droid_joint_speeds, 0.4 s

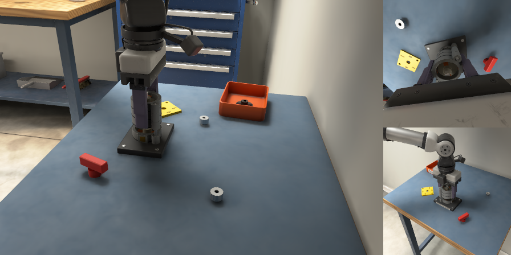R joints -17 104 103 100 78 75 -56, 685 -268 59, 1 0 -100, -40 -92 0, 58. Torso joints 610. Camera 627 -784 322, 23 84 -49, 97 -25 3

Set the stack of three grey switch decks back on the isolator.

[0.01, -0.03, 0.04, 0.00, 0.04, -0.03, -0.01, 0.57, 0.000]
